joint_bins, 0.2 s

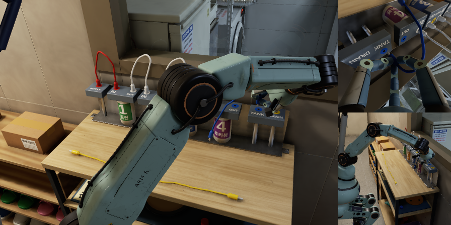R joints 46 29 65 58 82 -105, 567 -276 205, 53 51 -67, 44 52 74, 9, tips 0 -12 143, 12 7 146, -10 5 145. Torso joints 53. Base. Camera -277 -303 718, 76 31 -57, 34 -94 -5

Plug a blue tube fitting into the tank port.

127 126 133 130 119 133 22 128 128 128 128 128 128 128 128 128 128 128 128 128
